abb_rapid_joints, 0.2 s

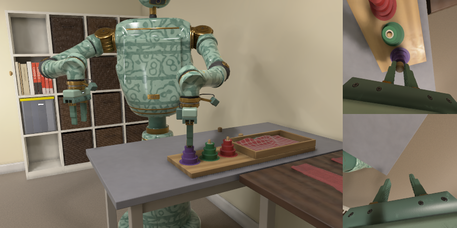R joints 58 47 -61 103 106 -118 13, 457 -258 926, 0 -1 -100, 97 -25 0, 50. L joints 62 13 -51 56 85 -114 -25, 579 166 876, -2 -1 -100, 100 -4 -2, 21. Torso joints 369. Base. Camera 1509 147 1155, -98 -4 -20, -4 100 -2
T_ROB_R: MoveAbsJ [58.3,47.3,-61.0,103.3,105.6,-117.7,12.8], vmax, fine, tool0;
T_ROB_R: g_MoveTo 50.0;
T_ROB_L: MoveAbsJ [61.7,13.4,-51.2,55.7,85.2,-113.8,-24.9], vmax, fine, tool0;
T_ROB_L: g_MoveTo 20.9;
Set_torso [368.6];
Set_base [0.0,0.0,0.0];

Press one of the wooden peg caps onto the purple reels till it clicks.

T_ROB_R: MoveAbsJ [58.3,47.2,-61.0,103.0,105.6,-117.7,12.6], vmax, fine, tool0;
T_ROB_L: MoveAbsJ [61.6,13.0,-51.3,54.7,84.5,-112.7,-25.8], vmax, fine, tool0;
T_ROB_L: g_MoveTo 1.0;
